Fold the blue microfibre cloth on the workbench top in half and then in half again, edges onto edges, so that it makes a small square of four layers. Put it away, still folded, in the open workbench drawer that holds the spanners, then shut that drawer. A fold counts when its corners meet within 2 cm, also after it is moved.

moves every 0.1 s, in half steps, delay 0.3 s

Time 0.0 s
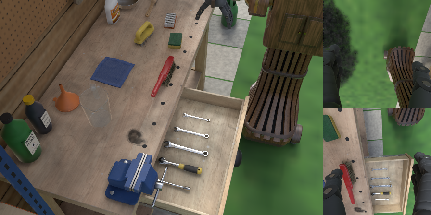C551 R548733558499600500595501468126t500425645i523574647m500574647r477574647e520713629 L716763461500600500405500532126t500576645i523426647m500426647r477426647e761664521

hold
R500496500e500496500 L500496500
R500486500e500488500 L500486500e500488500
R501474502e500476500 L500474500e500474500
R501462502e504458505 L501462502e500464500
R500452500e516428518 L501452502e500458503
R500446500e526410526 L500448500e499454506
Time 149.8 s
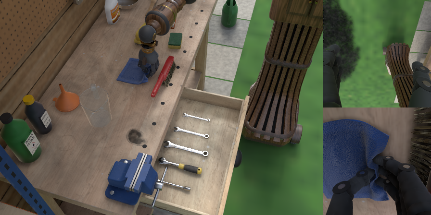C551 R472791538495600502594506467004t500487645i523502646m500508648r477501646e523732608 L716723461500600500405500532126t500576645i523426647m500426647r477426647e761623521

R500506500 L500500500
R502506499i500502500r500502500
hold
Rm500497499
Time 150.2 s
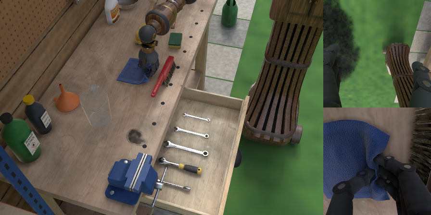C551 R472791538495600502594506467004t500487645i523503646m500508648r477502646e523732608 L716723461500600500405500532126t500576645i523426647m500426647r477426647e761623521

Ri500502500r500502500
hold
hold
Ri500502500r500502500
Rm500498500
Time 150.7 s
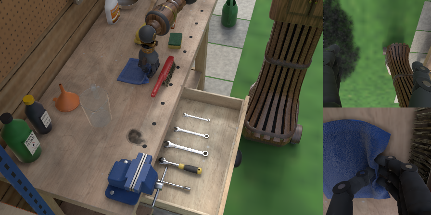C551 R472791538495600502594506468004t500487645i523506646m500508648r477504646e523732608 L716723461500600500405500532126t500576645i523426647m500426647r477426647e761623521

R500506503 L498498501
Ri500502500r500502500
R501506504 L496500498
hold
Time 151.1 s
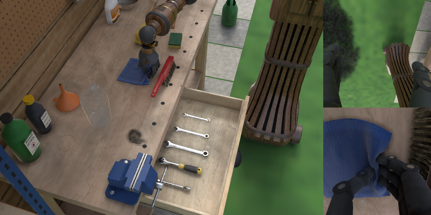C551 R472791538495600502594506468004t500487645i523507646m500509648r477506646e523732607 L717723461500600500405500532126t500576645i523426647m500426647r477426647e761623522

R500506503i500502500m500499500r500502500
Ri500502500 L498498501
R495496504500502497500i500502500r500502500
R486480508498506494500i500502500r500502500
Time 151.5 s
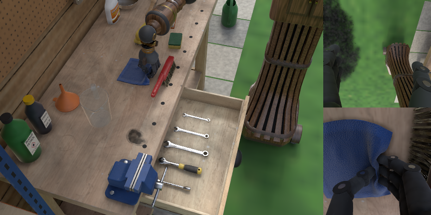C551 R472791538495600502594505467004t500488645i523509646m500509648r477507646e523732608 L716723461500600500405500532126t500576645i523426647m500426647r477426647e760623521

R477468509497506492500i500502500m500497499r500502500
R473462510497506492500r500502500 L501500502
R467466516496504491500r500503500
R458474518495502489500
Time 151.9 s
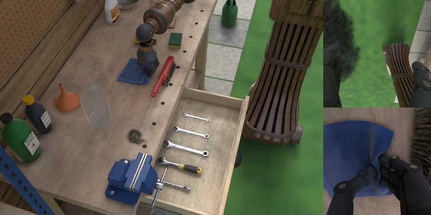C551 R470788539498600501594502465004t500489645i523511646m500511649r477510646e522731608 L716723460500600500405500532126t500576645i523426647m500426647r477426647e760623521

R455486516495500486500 L500500500
R454496511496498488500 L499500498
R454506511496500491500
R456512514497500492500
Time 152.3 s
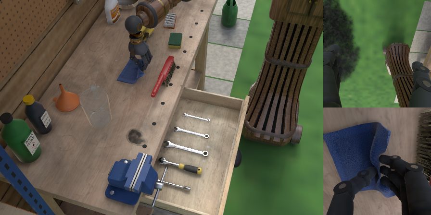C551 R462782543506600497592494462004t500490645i523512646m500511649r477513646e520727605 L716723461500600500405500532126t500576645i523426647m500426647r477426647e761623521

R462514515497500492500
R471512514498500494500
R480508510 L500500500
R491504504500500500500
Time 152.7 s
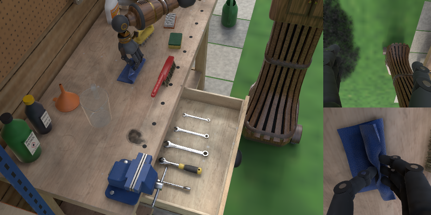C551 R452783546514599494592484463004t500490644i523512646m500512649r477513646e519726593 L716723461500600500405500532126t500576645i523426647m500426647r477426647e761623521

hold
hold
hold
hold
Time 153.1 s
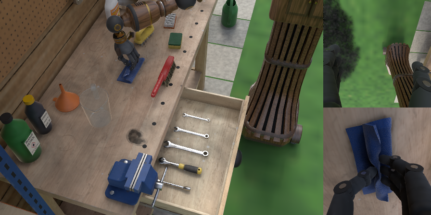C551 R449785547517598493591481463004t500490644i523512646m500512649r477513646e518722584 L716723461500600500405500532126t500576645i523426647m500426647r477426647e761623521

R498500501
hold
L501498502
hold
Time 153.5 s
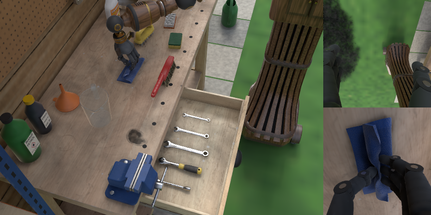C551 R449785547517598493591482463004t500490644i523512646m500512649r477513646e518722584 L716723460500600500405500532126t500576645i523426647m500426647r477426647e761623521

hold
hold
L497500500
hold
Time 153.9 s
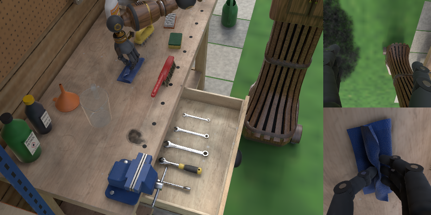C551 R449785548517598493591482463004t500490644i523512646m500512649r477513646e518722583 L716723461500600500405500532126t500576645i523426647m500426647r477426647e761623522

R501498502
hold
R502498499 L503500500
hold
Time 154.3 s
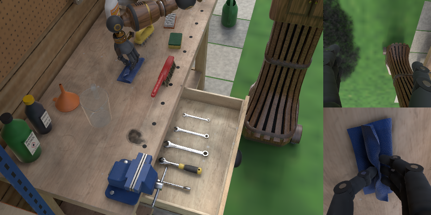C551 R449785548517598493591482463004t500490644i523512646m500512649r477513646e518722583 L716723461500600500405500532126t500576645i523426647m500426647r477426647e760623521

R500500500t500488501i500506501m500508497r500506501
R498500501501500502500t500479500i500513500m500516496r500512500
R495500504502500506500t500476500i500512500m500518495
R494502505504500509500t500487500m500511499r500508500 L500498503
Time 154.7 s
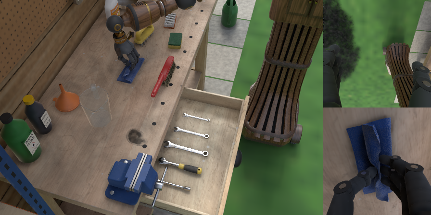C551 R449785547517598493591482463004t500490644i523512646m500512649r477513646e518722584 L716723461500600500405500532126t500576645i523426647m500426647r477426647e761623521

R494502502504500512500t500497500m500503501 L500500500
R492504499505500514500 L502500499
R490506503507500517500t500503500m500498501
R487506507508500521500
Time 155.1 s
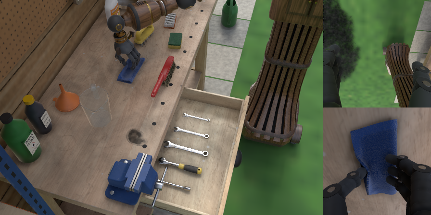C551 R447785549512599495592487463040t500470645i523524646m500528645r477524646e519724586 L716723461500600500405500532126t500576645i523426647m500426647r477426647e761623521

R484504509509500523500
R483502510509500523500m500499500
R484502509507500520500 L500500500
R483502510 L499500498
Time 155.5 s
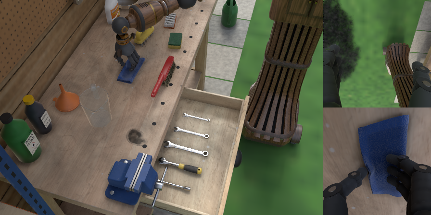C551 R445787549498600501593503463036t500473645i523525646m500526646r477525647e519727592 L716723461500600500405500532126t500576645i523426647m500426647r477426647e761623521

R481500508501500504500
R484500505
R492490503
R506466501
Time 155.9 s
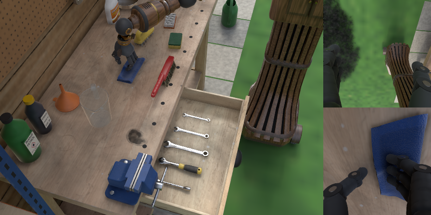C551 R440787551487599505592515463035t500473645i523525646m500525646r477525647e520728595 L716723461500600500405500532126t500576645i523426647m500426647r477426647e761623521

R512454499500504500500 L502498503
R510458500499510498500 L500500500
R509474499499520498500
R507490500499530498500
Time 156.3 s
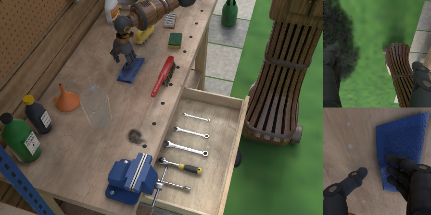C551 R440782551486599506592515463035t500473645i523525646m500525646r477525647e519727595 L716723461500600500405500532126t500576645i523426647m500426647r477426647e761623522

R507498500496534498500
R508500501496536498500
R508498501496536498500 L501498502
R508498501496536498500
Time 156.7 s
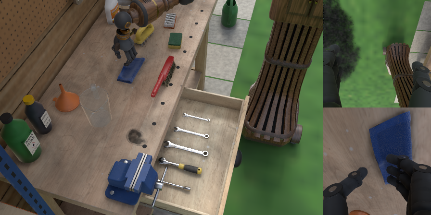C551 R442778550488599507584514447035t500473645i523525646m500525646r477525647e519725597 L716723460500600500405500532126t500576645i523426647m500426647r477426647e760623521

R507498500496536498500
R508502497496538498500
R508500494498538497500
R508500497498536497500
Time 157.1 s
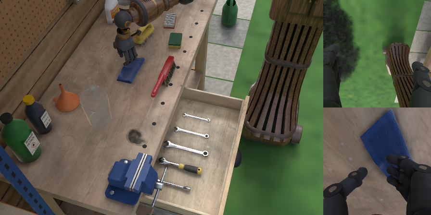C551 R443778551491599506566511426035t500473645i523525646m500525646r477525647e519725597 L716723461500600500405500532126t500576645i523426647m500426647r477426647e760623521

R507500500497536500500
R507500503497536500500
R507498503496536498500
R507498503496536498500
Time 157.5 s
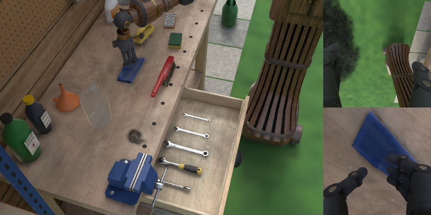C551 R445778550494600506543508410035t500473645i523525646m500525646r477525647e519725596 L716723460500600500405500532126t500576645i523426647m500426647r477426647e761623521

R507500503496536498500
R508500501496538498500
R508500501496538498500
R507500500496536498500
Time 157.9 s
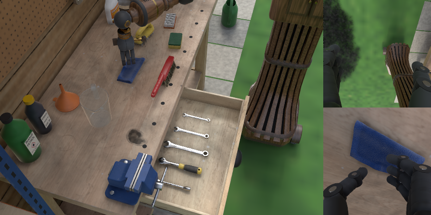C551 R447778550496600505517505402035t500473645i523525646m500525646r477525647e518725597 L716723461500600500405500532126t500576645i523426647m500426647r477426647e761623521

R506500501496534498500
R507500500496532498500
R506498501499530498500
R506498501499526498500
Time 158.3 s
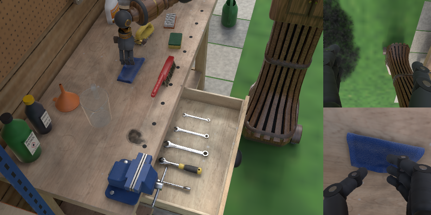C551 R448778550498600502489502401035t500473645i523525646m500525646r477525647e518724599 L716723461500600500405500532126t500576645i523426647m500426647r477426647e760623521

R504500502497520500500
R504500502497514500500
R503500500499508498500
R500500500500504500500
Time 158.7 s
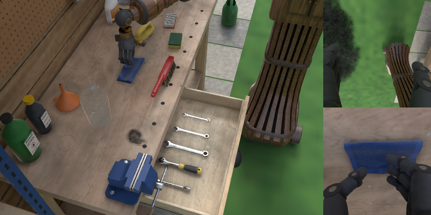C551 R450778550500600501468501405035t500473645i523525646m500525646r477525647e518724601 L716723461500600500405500532126t500576645i523426647m500426647r477426647e760623521

hold
R502498503
R501498502
R498500501 L499500498
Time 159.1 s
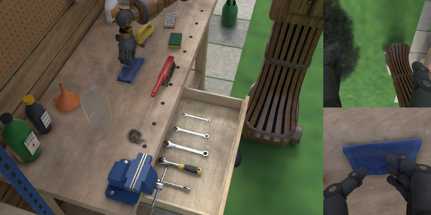C551 R450779550500600500463500407035t500473645i523525646m500525646r477525647e518723602 L716723461500600500405500532126t500576645i523426647m500426647r477426647e761623522

R497510500500496500500t500495500i500506500m500506500r500506500
R497528500500490500500 L500500500
R499538498500490500500t500495500i500505500m500505500
R500538500497494500500
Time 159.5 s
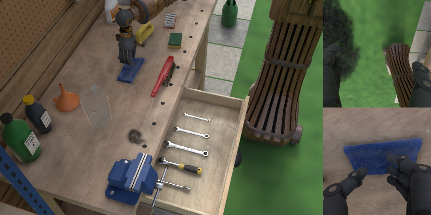C551 R450779550500600500463500407035t500473645i523525646m500525646r477525647e518723603 L716723461500600500405500532126t500576645i523426647m500426647r477426647e760623521

R500536500494498502500
R500534500
R501522502497500502500 L502498503
R501508502
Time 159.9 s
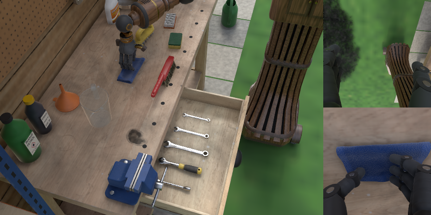C551 R449787550500600499468499405045t500468645i523531647m500531646r477531647e519726600 L716723460500600500405500532126t500576645i523426647m500426647r477426647e760623521

L500500500
L497500500
hold
Rt500504500i500495500m500495500r500495500
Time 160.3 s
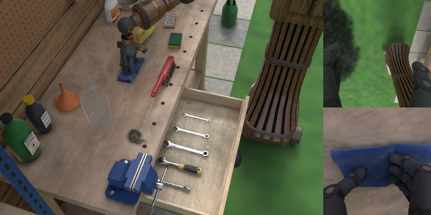C551 R450790551498600496468496405045t500469644i523531646m500531646r477531647e520728602 L716723461500600500405500532126t500576645i523426647m500426647r477426647e761623521

R500506500
hold
Rt500504500i500495500m500496500r500495500
Rt500504500i500495500m500496500r500495500
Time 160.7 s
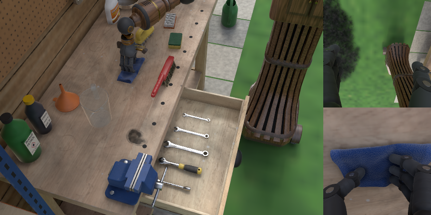C551 R449790550498600497468496405043t500469645i523529646m500529646r477529646e520728602 L716723461500600500405500532126t500576645i523426647m500426647r477426647e761623521

Rt500504500m500496500
Rt500504500i500495500m500496500r500495500
Rt500504500i500495500m500496500r500495500
Rt500504500m500496500
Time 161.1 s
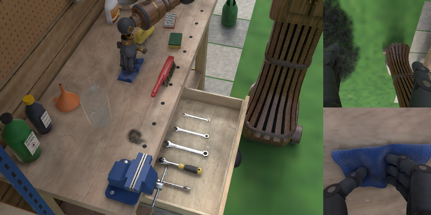C551 R449790550498600497469496405035t500472645i523524646m500525646r477524646e520728602 L716723461500600500405500532126t500576645i523426647m500426647r477426647e761623521

R500506503t500504500i500495500m500496500r500495500
Rt500504500i500495500m500496500r500495500 L498500501
Rm500496500
R501506502t500504500i500495500m500496500r500495500 L498498501
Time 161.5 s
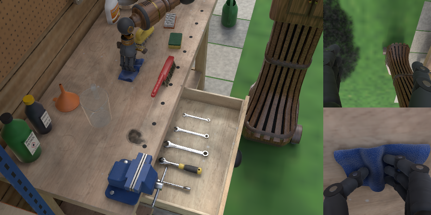C551 R449790550498600497469496405028t500475644i523520646m500520646r477520646e520728601 L716723460500600500405500532126t500576645i523426647m500426647r477426647e761623521

R498506501i500495500m500496500r500495500 L495498496
Rt500503500i500495500m500496500r500495500
Rt500503501i500495500m500496501r500495500 L498500497
Rt500503501i500495500m500496501r500495500
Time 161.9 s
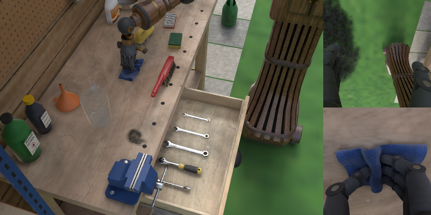C551 R450790550498600496469496405020t500479644i523515647m500516646r477515647e520728602 L717723461500600500405500532126t500576645i523426647m500426647r477426647e761623522

Rt500504500i500495500m500496500r500495500
Rt500505500i500495500m500494500r500495500
R502508499t500505500i500494500m500494500r500495500
Rt500505500i500494500m500494500r500494500
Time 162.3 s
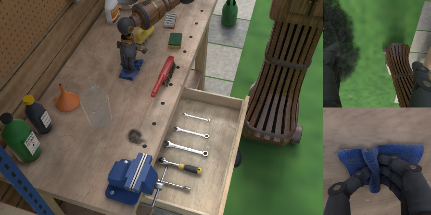C551 R449790550498600496468496405014t500481645i523510647m500512647r477511647e520728602 L716723460500600500405500532126t500576645i523426647m500426647r477426647e760623521

Rt500500499i500494499m500493499r500494499
Rt500500499i500494499m500492499r500494499
R501508502t500503499i500498499m500496498r500498499
Rt500507499i500497499m500496498r500498499
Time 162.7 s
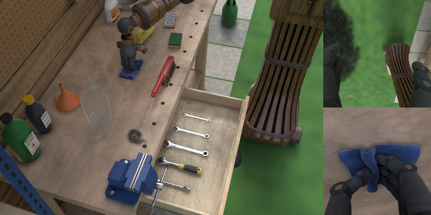C551 R449790550498600497468496405009t500482646i523506647m500509648r477506647e520728602 L716723460500600500405500532126t500576645i523426647m500426647r477426647e760623521

R501508502t500511497i500496498m500495497r500497498
Rt500512496i500495498m500493497r500495498
hold
hold
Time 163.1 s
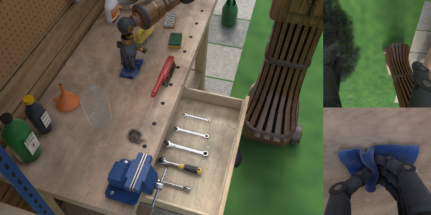C551 R449790550498600496468496405008t500482645i523504647m500508648r477505647e520728602 L716723461500600500405500532126t500576645i523426647m500426647r477426647e761623521

Ri500496498
hold
hold
R500486500502504499500
R500464500505504496500
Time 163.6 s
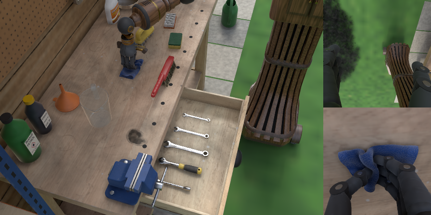C551 R449790550498600497469496405007t500483645i523503647m500508647r477503646e520728602 L716723461500600500405500532126t500576645i523426647m500426647r477426647e761623521

R502454506505498496500
R504456512504492499500
R506464518503484500500
R507472520502478499500
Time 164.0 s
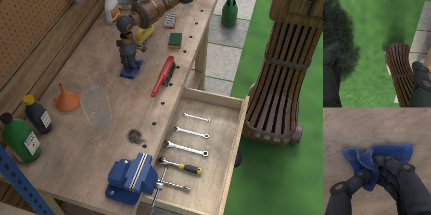C551 R450785550500600499467499405007t500484645i523502646m500508648r477502646e519727601 L716723461500600500405500532126t500576645i523426647m500426647r477426647e761623522

R507476520502476499500
R508476519502476499500
R510474520502476499500
R510476517500478500500
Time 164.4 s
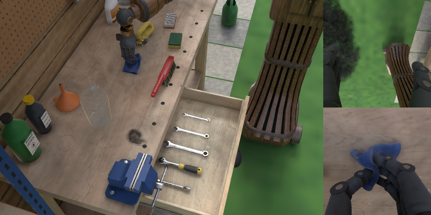C551 R451778553500600501480501402007t500484645i523502646m500508648r477502646e518721606 L716723460500600500405500532126t500576645i523426647m500426647r477426647e760623521

R509480506500478500500
R506488495502480499500
R505502476500488497500
R504516458
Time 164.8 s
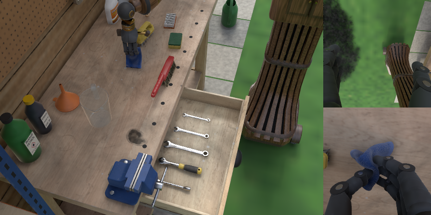C551 R453773557500600502497502400007t500484645i523502646m500508648r477502646e516713613 L716723461500600500405500532126t500576645i523426647m500426647r477426647e760623521

R504524448500500500500
R503526446501500502500
R504530448
R506532451
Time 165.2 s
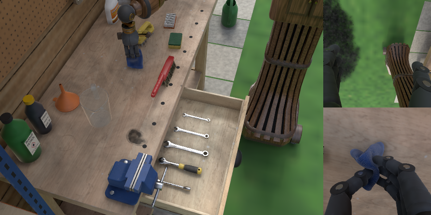C551 R454774551501600502505502400007t500484645i523502646m500508648r477501646e517719608 L716723461500600500405500532126t500576645i523426647m500426647r477426647e761623521

R504530455
R503530456
R502528454
R503524456
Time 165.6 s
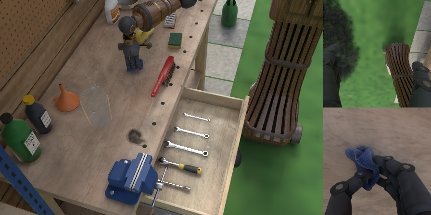C551 R455781540501600502504502400007t500484645i523502646m500508648r477501646e520729595 L716723461500600500405500532126t500576645i523426647m500426647r477426647e761623521

R503516463
R503510470
hold
L498500501
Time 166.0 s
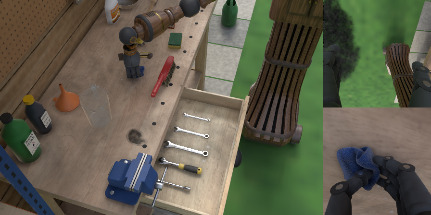C551 R455787531501600502504502400007t500484645i523502646m500509648r477501646e523732582 L716723460500600500405500532126t500576645i523426647m500426647r477426647e761623521

hold
hold
hold
hold
